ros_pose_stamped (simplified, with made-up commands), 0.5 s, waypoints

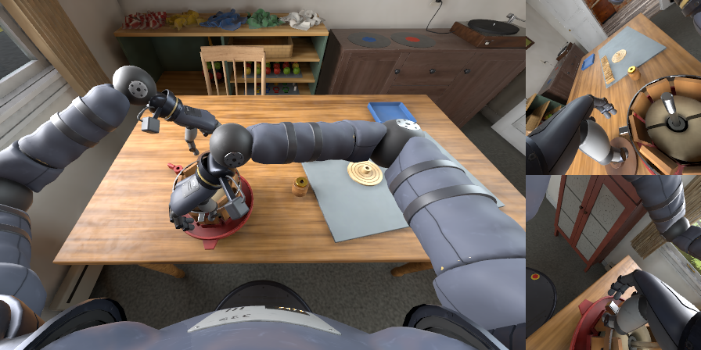R 300 150 152, 0 0 -100, -33 94 0, 32, tips 15 23 125, 24 70 125, 6 70 125, -10 40 66, -21 39 60. L 512 161 175, 0 0 -100, -32 95 0, 64, tips 15 -7 125, 24 -86 125, 6 -87 125, -10 -41 66, -21 -39 60. Base. Camera 124 1 569, 60 1 -80, 2 -100 0
right_pose: {position: {x: 0.3003, y: 0.1499, z: 0.1523}, orientation: {x: 0.166, y: -0.986, z: -0.001, w: 0.000}}
right_gripper: {position: 0.0324}
right_thumb: {thumb_x: 0.0148, thumb_y: 0.0230, thumb_z: 0.1245}
right_index: {index_x: 0.0235, index_y: 0.0705, index_z: 0.1251}
right_middle: {middle_x: 0.0062, middle_y: 0.0703, middle_z: 0.1253}
right_ring: {ring_x: -0.0096, ring_y: 0.0403, ring_z: 0.0664}
right_little: {little_x: -0.0212, little_y: 0.0388, little_z: 0.0600}
left_pose: {position: {x: 0.5118, y: 0.1612, z: 0.1746}, orientation: {x: -0.165, y: 0.986, z: 0.002, w: 0.001}}
left_gripper: {position: 0.0644}
left_thumb: {thumb_x: 0.0147, thumb_y: -0.0069, thumb_z: 0.1245}
left_index: {index_x: 0.0238, index_y: -0.0862, index_z: 0.1253}
left_middle: {middle_x: 0.0063, middle_y: -0.0866, middle_z: 0.1253}
left_ring: {ring_x: -0.0098, ring_y: -0.0407, ring_z: 0.0662}
left_little: {little_x: -0.0211, little_y: -0.0389, little_z: 0.0595}
base: {forward: 0.0000, left: 0.0000, turn_left: 0.000}

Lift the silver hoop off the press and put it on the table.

right_pose: {position: {x: 0.3002, y: 0.1498, z: 0.1524}, orientation: {x: 0.166, y: -0.986, z: -0.001, w: 0.000}}
right_thumb: {thumb_x: 0.0152, thumb_y: 0.0232, thumb_z: 0.1240}
right_index: {index_x: 0.0236, index_y: 0.0706, index_z: 0.1251}
right_middle: {middle_x: 0.0062, middle_y: 0.0705, middle_z: 0.1252}
right_ring: {ring_x: -0.0097, ring_y: 0.0403, ring_z: 0.0665}
right_little: {little_x: -0.0211, little_y: 0.0388, little_z: 0.0601}
left_pose: {position: {x: 0.5117, y: 0.1611, z: 0.1679}, orientation: {x: -0.165, y: 0.986, z: 0.001, w: 0.000}}
left_gripper: {position: 0.0626}
left_thumb: {thumb_x: 0.0147, thumb_y: -0.0090, thumb_z: 0.1245}
left_index: {index_x: 0.0237, index_y: -0.0843, index_z: 0.1253}
left_middle: {middle_x: 0.0064, middle_y: -0.0847, middle_z: 0.1253}
left_ring: {ring_x: -0.0098, ring_y: -0.0408, ring_z: 0.0659}
left_little: {little_x: -0.0210, little_y: -0.0386, little_z: 0.0599}
base: {forward: -0.0001, left: 0.0000, turn_left: 0.000}
